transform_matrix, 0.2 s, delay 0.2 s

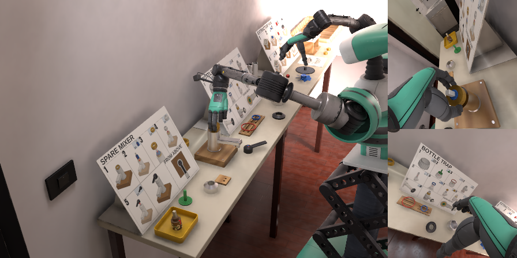R 423 -84 323, 0 0 -100, 100 0 0, 96, tips 15 -12 123, 21 106 124, 4 106 125, -13 107 122, -28 104 102. L 553 330 150, 1 0 -100, 46 -89 1, 42, tips 16 -17 124, 24 -75 125, 6 -73 125, -10 -43 56, -22 -42 51. Camera -381 1601 1071, 55 -66 -51, -78 -62 -3
right matrix: 0.002 1.000 0.000 0.423 1.000 -0.002 0.001 -0.084 0.001 0.000 -1.000 0.323; gripper: 0.096; thumb: 0.015 -0.012 0.123; index: 0.021 0.106 0.124; middle: 0.004 0.106 0.125; ring: -0.013 0.107 0.122; little: -0.028 0.104 0.102
left matrix: 0.890 0.456 0.012 0.553 0.456 -0.890 0.000 0.330 0.011 0.006 -1.000 0.150; gripper: 0.042; thumb: 0.016 -0.017 0.124; index: 0.024 -0.075 0.125; middle: 0.006 -0.073 0.125; ring: -0.010 -0.043 0.056; little: -0.022 -0.042 0.051

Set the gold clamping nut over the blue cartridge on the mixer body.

right matrix: 0.003 1.000 0.000 0.423 1.000 -0.003 0.000 -0.084 0.000 0.000 -1.000 0.324
left matrix: 0.908 -0.418 0.007 0.554 -0.418 -0.908 -0.008 0.332 0.010 0.004 -1.000 0.148; gripper: 0.027; thumb: 0.017 -0.032 0.121; index: 0.023 -0.066 0.124; middle: 0.006 -0.066 0.123; little: -0.021 -0.041 0.051
